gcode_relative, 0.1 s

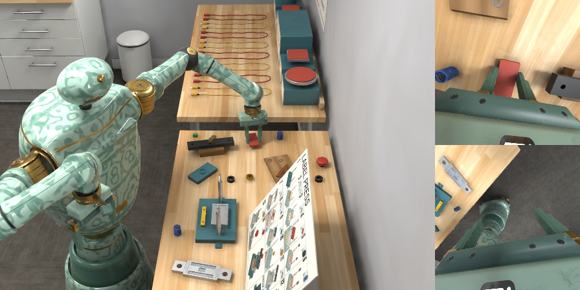R 360 -277 1143, 0 0 -100, 0 -100 0, 110. L 305 637 829, 13 -16 -98, -75 -66 1, 39. Base. Camera 1171 -887 2147, -45 65 -61, 84 55 -3

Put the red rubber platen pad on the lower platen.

T2 G91 G1 X1.5 Y-6.1 Z15.6 A0.1 B0.1 C-5.3 S29.6
